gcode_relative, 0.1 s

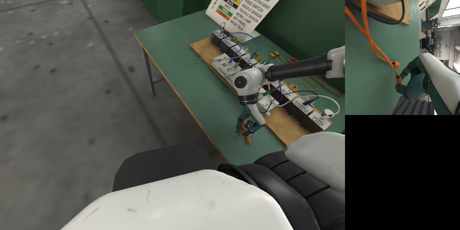R 196 -358 41, -48 41 -77, -67 -74 2, 2, tips 15 35 124, 16 60 125, 7 45 63, -10 43 56, -22 42 51. Base. Head -12 57. Camera 133 -20 524, 38 -11 -92, -21 -98 3

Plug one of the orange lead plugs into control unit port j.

G91 G1 X4.3 Y-6.4 Z2.1 A-3.4 B-1.7 C-1.1 S0.0
